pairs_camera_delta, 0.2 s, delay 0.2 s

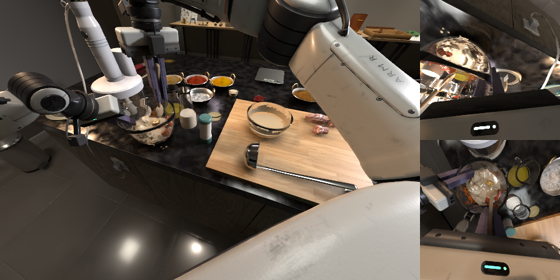R -151 -133 431, -7 72 69, 77 -40 49, 10. L -299 -65 523, 8 9 99, -96 27 5, 11. Base. Head -22 47. Camera 401, 0 -68 -73

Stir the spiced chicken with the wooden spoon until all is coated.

R: position x=+22 y=+15 z=-23 rotation rx=-6.6 ry=+4.2 rz=-3.8 grip=-9 | L: position x=+1 y=+0 z=+1 rotation rx=+0.1 ry=+0.7 rz=-0.6 grip=-11 | base forward=+0 left=+0 turn_left=+0.0
